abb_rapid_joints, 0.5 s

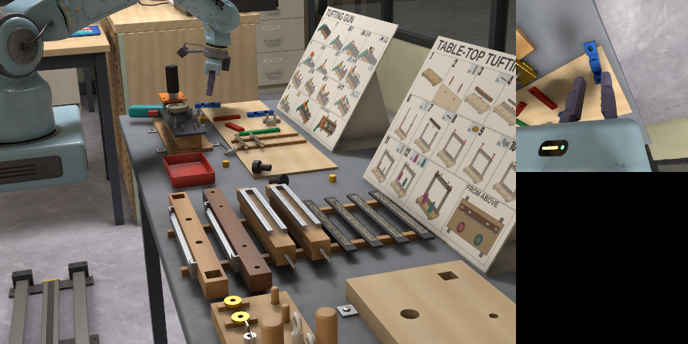R joints -40 72 4 49 -16 78 32, 539 476 805, -20 6 -98, 27 96 0, 24. Torso joints 521. Base. Camera 177 -1373 1218, 24 91 -33, 96 -27 -4
MoveAbsJ [-40.4,71.6,4.2,48.8,-15.5,78.3,32.2], vmax, fine, tool0;
g_MoveTo 24.5;
Set_torso [520.6];
Set_base [0.0,0.0,0.0];

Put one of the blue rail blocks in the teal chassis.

MoveAbsJ [-39.9,75.2,4.2,46.4,-15.2,77.0,31.9], vmax, fine, tool0;
g_MoveTo 9.5;
Set_base [0.0,0.2,0.0];
